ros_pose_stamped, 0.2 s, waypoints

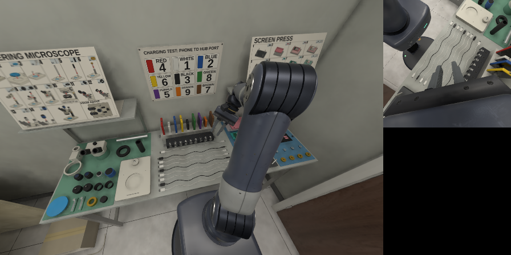R 401 -69 267, -24 51 -83, 66 71 24, 25. Base. Head -12 48. Camera 18 137 762, 65 -14 -74, -21 -98 0
pose: {position: {x: 0.4009, y: -0.0687, z: 0.2672}, orientation: {x: -0.319, y: -0.901, z: -0.208, w: 0.208}}
gripper: {position: 0.0249}
base: {forward: 0.0000, left: 0.0000, turn_left: 0.000}
head: {pan: -0.210, tilt: 0.839}

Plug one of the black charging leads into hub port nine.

pose: {position: {x: 0.4074, y: -0.0275, z: 0.2356}, orientation: {x: -0.398, y: -0.841, z: -0.262, w: 0.255}}
gripper: {position: 0.0219}
base: {forward: 0.0001, left: -0.0001, turn_left: 0.000}
head: {pan: -0.211, tilt: 0.839}
